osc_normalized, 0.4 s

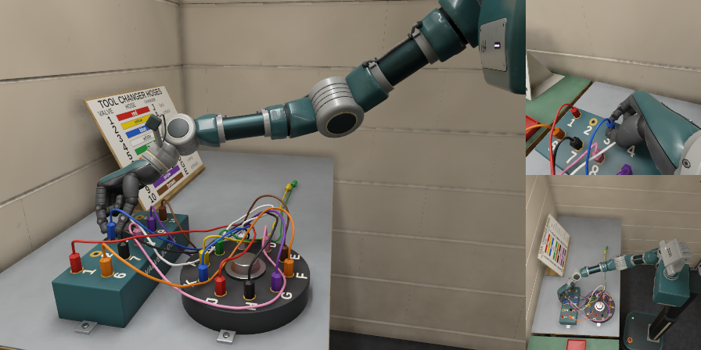R 681 93 98, -18 61 -77, 97 25 -3, 2, tips 13 34 125, 17 57 126, 6 45 63, -10 43 55, -22 42 51. Base. Camera 223 578 404, 31 -90 -32, -95 -32 1

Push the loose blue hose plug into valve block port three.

[0.004, -0.002, -0.016, 0.000, 0.000, 0.000, 1.00, 0.000, 0.000, 0.000, 0.000, 0.000, 0.000, 0.000, 0.000, 0.000, 0.000, 0.000, 0.000, 0.000, 0.000, 0.000, 0.000, 0.000, 0.000]
